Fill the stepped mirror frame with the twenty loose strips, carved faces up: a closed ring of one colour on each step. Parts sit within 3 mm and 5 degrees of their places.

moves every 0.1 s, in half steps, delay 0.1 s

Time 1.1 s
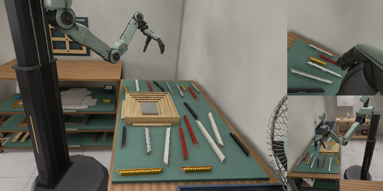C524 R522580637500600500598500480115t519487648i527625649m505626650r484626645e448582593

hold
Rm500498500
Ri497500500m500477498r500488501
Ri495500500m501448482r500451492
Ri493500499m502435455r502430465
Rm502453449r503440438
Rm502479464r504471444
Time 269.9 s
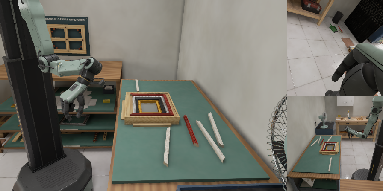C524 R418628460497600497426496433012t520534648i521578650m508552589r487548579e368582531

B500500439
B500500442
B500500446
B500500449
B500500453
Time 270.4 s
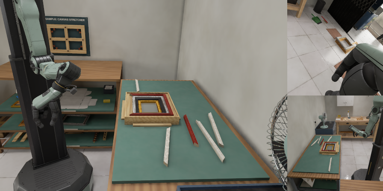C524 R393628443496600498412496452012t520534648i521578650m508552589r487548579e361582524

B500500457
B500500461
R502500501 B500500466
B500500471
B500500476
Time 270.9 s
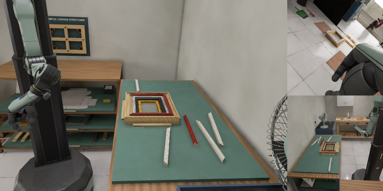C524 R374628435496600499406496467012t520534648i521578650m508552589r487548579e355582520

B500500482
R502500501 B500500487
B500500492
B501500497
B507500500
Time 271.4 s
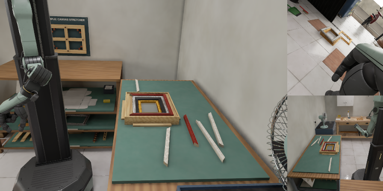C524 R366628433496600499404496473012t520534648i521578650m508552589r487548579e352582518

B517500501
B528500501
B537500501
B544500500
B551500500
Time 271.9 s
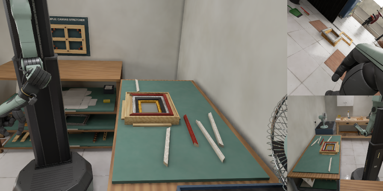C524 R370628422496600499404496473012t520534648i521578650m508552589r487548579e356582508

B555500500
B557500500
B557500500
B556500500
B552500500
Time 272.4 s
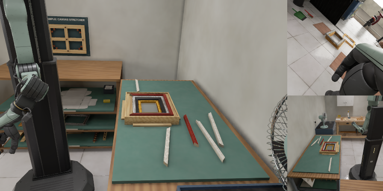C524 R380628393496600499404496473012t520534648i521578650m508552589r487548579e366582479

B546500500
B539500501
B530500501
B520500500
B509500500
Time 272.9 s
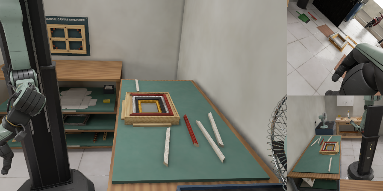C524 R388629371496600499404496473012t520534648i521578650m508552589r487548579e373582457

B503500502
B501500507
B503500513
B505500520
B506500527
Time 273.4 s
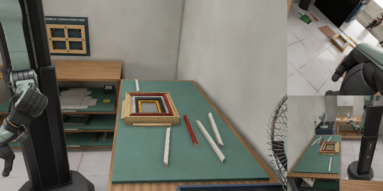C524 R391628369496600499404496471012t520534648i521578650m508552589r487548579e375582454

B507500532
R502498501 B509500537
B510500543
B511500548
B512500552
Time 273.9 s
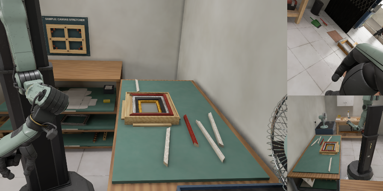C524 R409628371496600498409496459012t520534648i521578650m508552589r487548579e382582453

R502502501 B513501556
B514501560
B515501562
B515501564
B516501566
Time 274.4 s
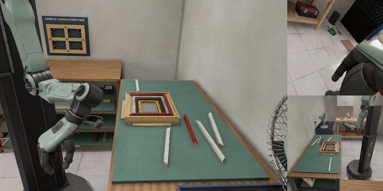C524 R438628379496600497420496440012t520534648i521578650m508552589r487548579e393582454

B516501567
B516501568
B516501568
B516501568
B515501566
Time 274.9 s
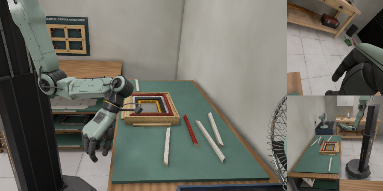C524 R469629397497600497438496421012t520534648i521578650m508552589r487548579e407582457

B515501564
B515501562
B514501559
B513501555
B512501551
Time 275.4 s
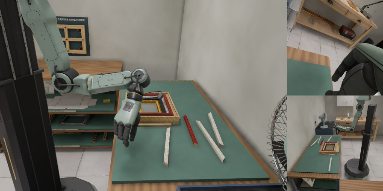C524 R493629420498600496459496409012t520534648i521578650m508552589r487548579e418582464

B511501547
B510501542
B509501536
B507501531
R499500497 B506500526
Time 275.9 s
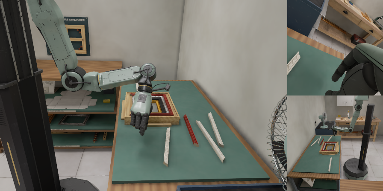C524 R506628440499600496476495403012t520534648i521578650m508552589r487548579e425582470

B505500520
B503500513
B501500507
hold
R498498499
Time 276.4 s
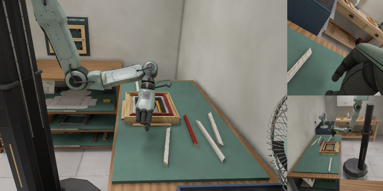C524 R510629448499600496482496402012t520534648i521578650m508552589r487548579e427582472

hold
hold
hold
R505500503500496500500
R511502509500490500500
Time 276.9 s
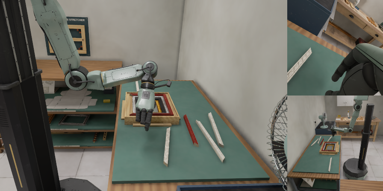C524 R510628448499600496483496402012t520534648i521578650m508552589r487548579e427582472

R525504520500474500500
R542506530500460500500
R557506541500448500500
R564508548501440498500
R568510550501438498500
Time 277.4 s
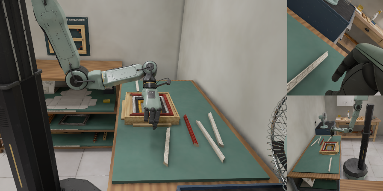C524 R519630454500600495512496401012t520534648i521578650m508552589r487548579e427582473

R566510549501436498500
R568508550501436498500
R568508550503436499500
R568508550504436498500
R568508550502436497500
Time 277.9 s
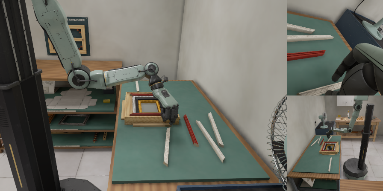C524 R538632468501600496566497425012t520534648i521578650m508552589r487548579e429582475

R568508550501436498500
R569508548501436498500
R567508547504438498500
R562506544504442498500
R549504534502456497500
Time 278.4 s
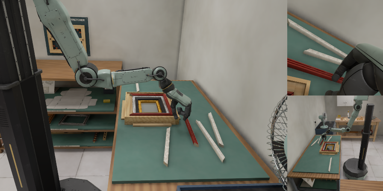C524 R556635482502600498597497476012t520534648i521578650m508552589r487548579e439578474

R534502525501470498500
R518500513503482499500t499500501
R507500504
hold
hold
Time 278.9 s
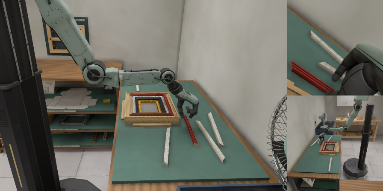C524 R564636488503600500600497501012t519534649i521578650m508552589r487548579e447575474

hold
hold
B506500500
B513500500
B514500500
hold
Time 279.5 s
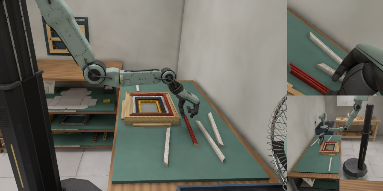C524 R566635488504600500600496501012t519534649i521578650m508552589r487548579e449575474

hold
hold
hold
hold
hold
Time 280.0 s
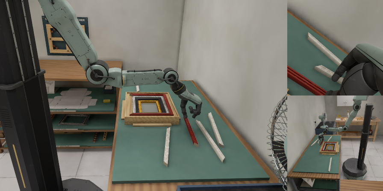C524 R568635487504600500600496501012t519534649i521578650m508552589r487548579e451575473

hold
hold
hold
hold
R501514491
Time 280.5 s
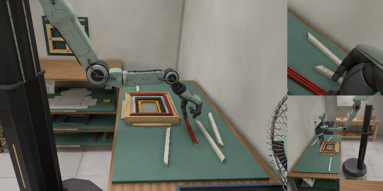C524 R568636487503600500600497501012t519534649i521578650m508552589r487548579e451575473

R501528482
R500532472
R498532468
R498532473
R498530485
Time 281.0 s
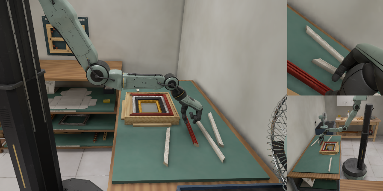C524 R569642482503600500600497501012t519534649i521578650m508552589r487548579e451575472

R500522493
R499516497
hold
hold
hold
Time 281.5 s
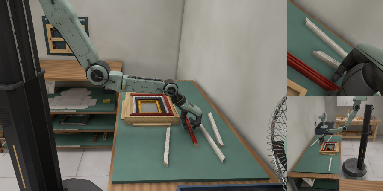C524 R568648480503600500600497501012t519534649i521578650m508552589r487548579e452575471

Rt500505499i500497500
Rt500506499i500496500
Rt500506500i500496500
Ri500496500
Rt500500501i500495500
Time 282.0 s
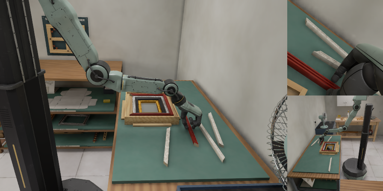C524 R568648480503600500600497501005t519539648i521575650m508552589r487548579e452575471

Rt501504498i501494498m500500499r500500499
Rt501511496i502489496m500500496r500500497
Rt502518494i503485494r500500496
Rm500500496
R500500500m500500496r500500497
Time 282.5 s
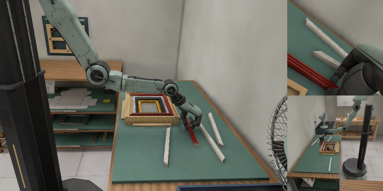C524 R568648480503600500600497501003t520540648i522572649m508553586r487549577e452575471

Ri502485495m500500496r500500497
Rm500500496r500500497
Rm500500496r500501497
R500494500m500500496r500501497
R500484500
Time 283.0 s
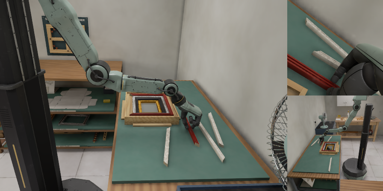C524 R568648480503600500600497501003t519540648i522572649m508553580r487549572e452575471

R500474500m500501497r500501497
R499464497
R496466488500506500500
R493474470500516500500r500502499
R484478446500530500500
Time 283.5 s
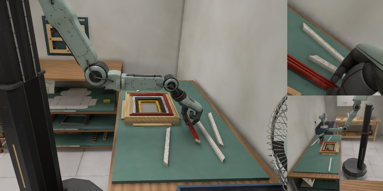C524 R568641479504600500600496499003t519540648i522572649m508554576r487550568e450576471

R476472420500546500500
R469464404499554502500
R467460396499558502500
R468460394499560502500
R469460393499562502500
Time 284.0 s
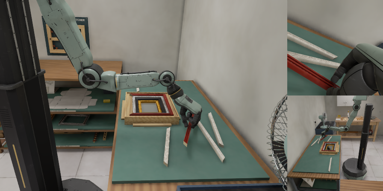C524 R561632457503600499591497458003t519540648i522572649m508554576r487552568e444578468

R469460393499562502500
R467460392499560502500
R467460392499560502500
R469458393497562501500
R470460395496560502500
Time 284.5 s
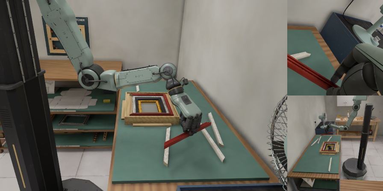C524 R552621427503600499553498415003t519540648i522572649m508554576r487552568e446577463

R470460398498558503500
R474466412499550502500
R479474434499538502500
R487486460499524502500
R496492484
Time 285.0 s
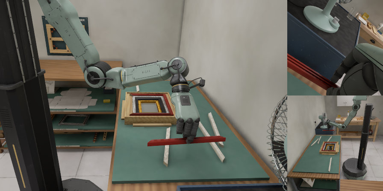C524 R544612402501600498507498400003t519541648i522572649m508554576r487552568e456572456

R499498497499502502500
hold
R500500500t503517494i502486495
hold
hold
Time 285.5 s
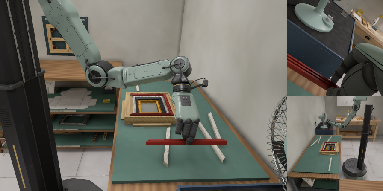C524 R544611400500600497503497400003t519541648i521572649m508554576r487552568e457571455

R500502500
R500512500e500514500
R500528500e500530500
R500540500e500540500
R500550500e499542502
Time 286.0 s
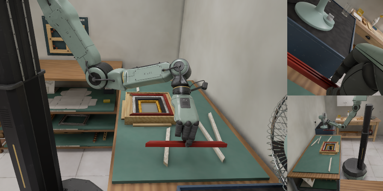C524 R544615400500600497503497400003t520541648i521572650m508554576r487552568e457574455

R500550500e499542502
R500542500e500540500
R500536500e500540500
R500540500e500540500
R500540500e500540500
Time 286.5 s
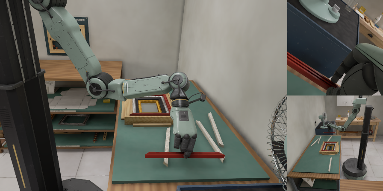C524 R544627400500600497503497400003t520541648i521572650m508554576r487552568e457585455

R500538500e500540500
R500538500e500540500
R500540500e500540500
R500534500e500540500
R500520500e503534499
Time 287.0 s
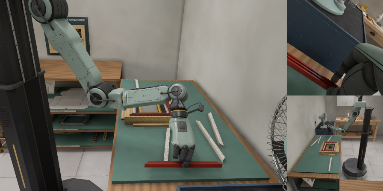C524 R544638400500600497503497400003t520541648i521572650m508554576r487552568e457596455

R500506500
hold
hold
hold
R499508502
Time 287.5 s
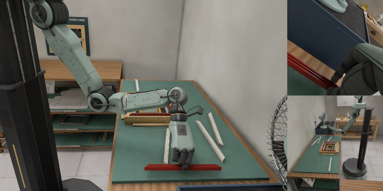C524 R544641400500600497503497400003t520541648i521572650m508554576r487552568e457601455

R499516502
R500520500
R500520500
R500520500
R500518500
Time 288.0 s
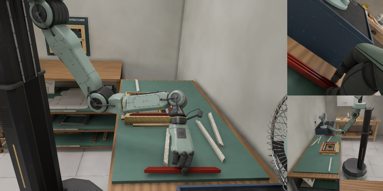C524 R544645400500600497503497400003t520541648i521572650m508554576r487552568e457601455

R499514502
R499508502
R500504500
hold
hold
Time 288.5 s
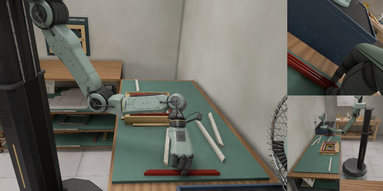C524 R544648400500600497503497400003t520541648i521573650m508554576r487552568e456601455

Rt502512497i502488497
Rt501504499i501496499
Rt500499500i500501500
hold
Rt500499500i500501500
hold
Rt500497500i499503500
Rt500496500i499504500
hold
Rt500497500i500501500m500498504r500498505
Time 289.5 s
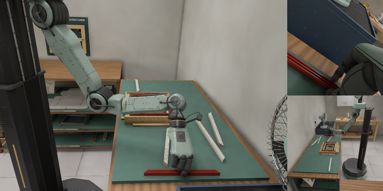C524 R544648400500600497503497400009t520537648i521577650m508554576r487552568e456601455

Ri500501500m500499509r500497508
R500496500t500498500m500501507r500497508
R500494500m500500504r500499506
R500490500m499500503r500499504
R500486500m499500503r500500503
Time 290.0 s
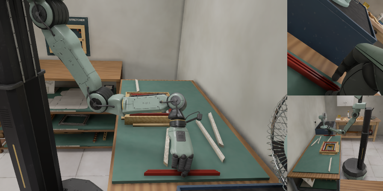C524 R544648400500600497503497400013t519534648i521579650m508553584r487549576e456601455

R500484500
R500488500m500500503r500500501
R500494500
Rm500500502
Rm500500502
